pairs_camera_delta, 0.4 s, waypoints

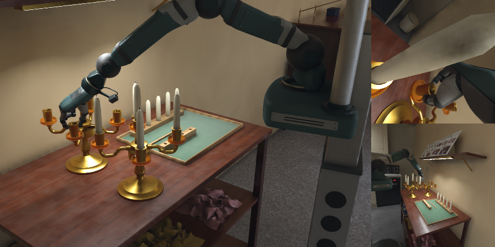R -366 4 1300, -17 74 65, -89 17 -43, 15, tips 15 25 124, 15 66 125, 7 45 63. Base. Camera 1503, 2 -92 -40

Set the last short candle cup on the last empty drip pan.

position x=+0 y=+4 z=+2 rotation rx=-0.1 ry=-0.1 rz=+0.0 grip=-15 thumb thumb_x=+1 thumb_y=+13 thumb_z=-3 index index_x=+2 index_y=-11 index_z=-3 middle middle_x=+0 middle_y=+0 middle_z=+1 | base forward=+0 left=+0 turn_left=+0.0
